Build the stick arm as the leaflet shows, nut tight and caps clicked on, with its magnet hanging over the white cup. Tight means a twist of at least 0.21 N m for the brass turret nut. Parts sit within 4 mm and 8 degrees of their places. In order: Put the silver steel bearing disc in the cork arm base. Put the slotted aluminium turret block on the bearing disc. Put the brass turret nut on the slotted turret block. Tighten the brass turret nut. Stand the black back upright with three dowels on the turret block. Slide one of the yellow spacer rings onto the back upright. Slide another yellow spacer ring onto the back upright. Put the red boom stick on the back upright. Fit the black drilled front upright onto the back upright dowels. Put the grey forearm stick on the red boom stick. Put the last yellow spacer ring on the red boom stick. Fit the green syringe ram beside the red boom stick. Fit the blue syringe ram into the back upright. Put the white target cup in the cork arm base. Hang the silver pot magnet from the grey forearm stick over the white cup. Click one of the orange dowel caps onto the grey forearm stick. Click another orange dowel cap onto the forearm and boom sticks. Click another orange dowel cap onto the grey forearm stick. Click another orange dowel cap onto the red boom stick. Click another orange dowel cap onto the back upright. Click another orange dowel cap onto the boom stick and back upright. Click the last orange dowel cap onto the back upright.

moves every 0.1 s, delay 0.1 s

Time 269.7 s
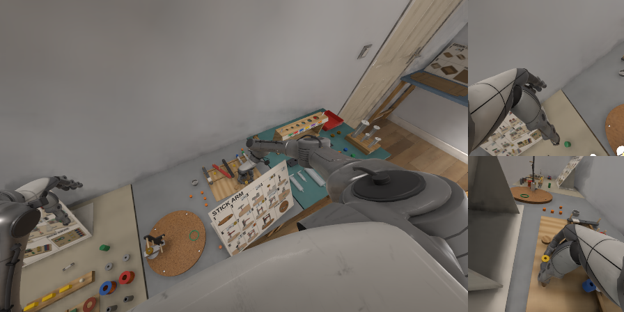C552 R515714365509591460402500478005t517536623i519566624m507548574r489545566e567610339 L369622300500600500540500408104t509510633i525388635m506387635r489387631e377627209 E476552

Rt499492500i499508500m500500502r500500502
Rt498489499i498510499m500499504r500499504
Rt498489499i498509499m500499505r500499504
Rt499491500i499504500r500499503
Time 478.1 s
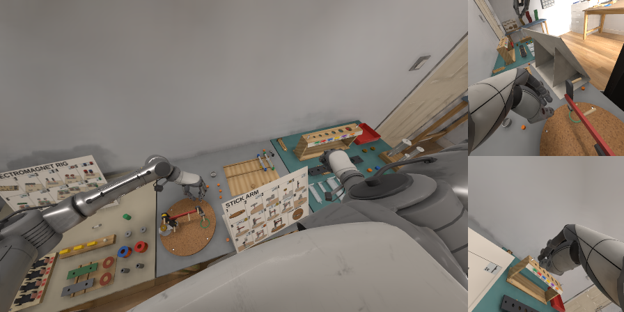C552 R587635346521577561474445579000t518547633i526555636m507552634r489546560e632543306 L452675322509595470404500474010t516463634i525436635m507436635r489435631e372603265 E476552

R459496470510488489500t501510497e494546517 L503500488500499500500
R457496470510488488500t501510497e494552509 L501500496
R455496469511489488500t501510496e495558502
R454495467511489488500t501511496e495560493
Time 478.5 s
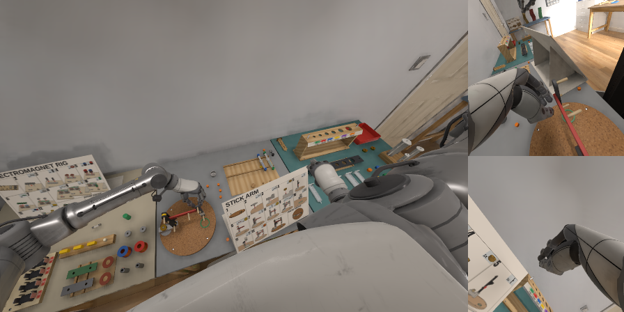C552 R572633336521565573454440566000t518546634i526555636m507552634r489546560e630558311 L453675318509595470404500472010t516463634i525436635m507436635r489435631e370603263 E476552

R453496466511488488500t501510496e496559484
R453496467510488488500t501510496e495556478
R453498468510489488500t501510496e493555474
R453499469510489488500t501510496e488552476
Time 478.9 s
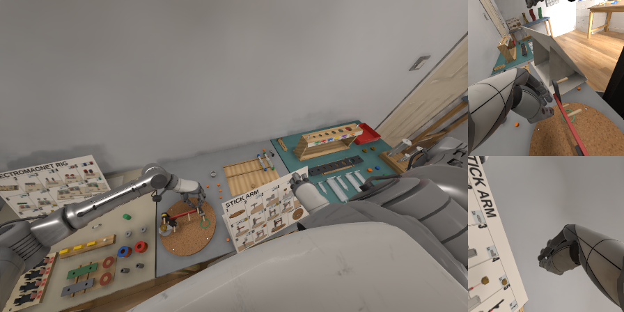C552 R552631323518549586434442547000t518547633i526555636m507552634r489546560e628584305 L453675318509595470404500472010t516463634i525436635m507436635r489435631e370603263 E476552

R453501470510488487500t501510496e481549484
R453503471509488486500t501510496e475546491
R452506472509488486500t501510496e471543493
R452507473508489486500t501510496e469541493
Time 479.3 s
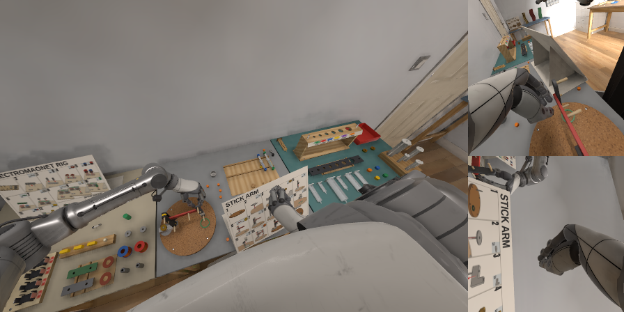C552 R532631311512533594417451527000t518547633i526555636m507552634r489546560e621606296 L453675318509595470404500472010t516463634i525436635m507436635r489435631e371603264 E476552

R453510475508489485500t501510496e468537493
R453512476508489485500t501510496e467534493
R453515477507490485500t501510497e466532492
R454518479506491484500t501510497e465529492
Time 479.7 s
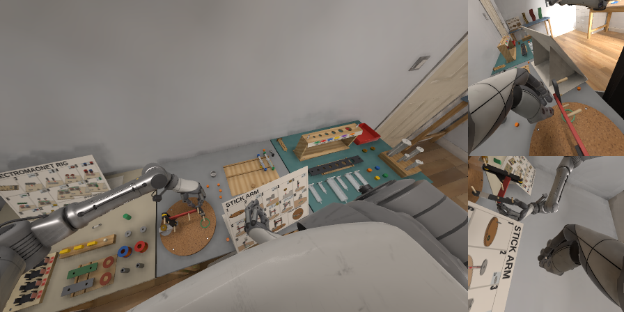C552 R509635299502517599405470507000t518547633i526555636m507552634r489546560e603627291 L453675318509595470404500472010t516463634i525436635m507436635r489435631e371603264 E476552

R455522481506491483500t501510496e465526492 L500499499
R456526483505492482500t501510496e465523492
R457529486505493482500t501510496
R457532488504493481500t501510496
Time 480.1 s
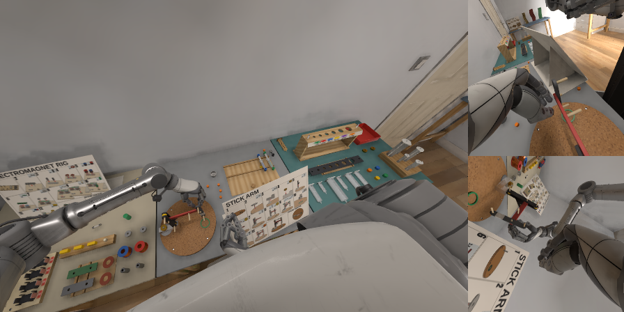C552 R490645291494508599400495495000t518547633i526555636m507552634r489546560e588638286 L453675318509595470404500472010t516463634i525436635m507436635r489435631e371603264 E476552

R458535490504494481500t501510496
R460535492504495481500t501510496e464515493
R461535494503494481500t501510496e464513496
R463534496503494482500t501510496e467510497
